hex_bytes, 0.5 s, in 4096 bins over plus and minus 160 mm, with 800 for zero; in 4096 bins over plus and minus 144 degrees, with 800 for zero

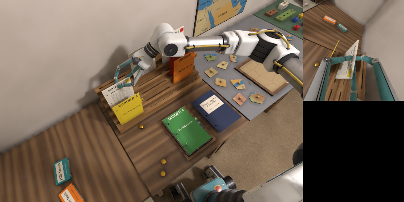R -199 587 474, -74 63 -24, -41 -13 90, 0, tips 0 -9 199, 3 3 199, -4 3 199. Base. Camera 1607, -7 84 54, 100 9 0

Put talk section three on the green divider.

AB68775C0800800800C208008167EE7E07F67E88227E97DB800800800
